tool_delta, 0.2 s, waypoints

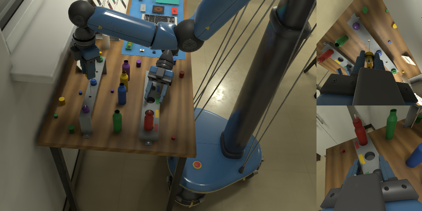R 49 824 782, -25 50 -83, -96 0 29, 50. L -186 681 753, -1 100 0, -62 0 78, 24. Base. Camera 891, 6 74 67, 100 -8 0

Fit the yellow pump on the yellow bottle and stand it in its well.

R500500500 L474505492500499459476 B500500500
